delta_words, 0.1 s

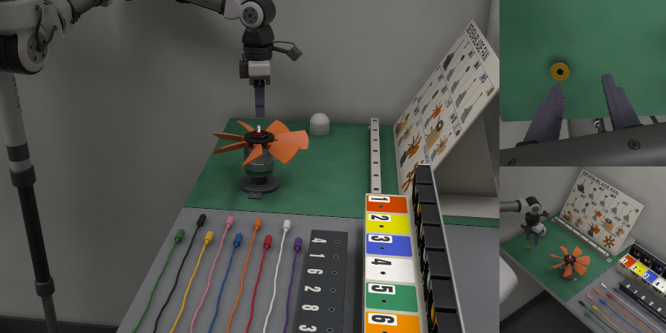R 16 533 1479, 2 100 -1, 2 -1 -100, 40. Base. Camera 1437, -1 42 91, 100 1 0

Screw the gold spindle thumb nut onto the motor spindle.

R down 32 away 26 ccw 7 tipleft 1 B500500500
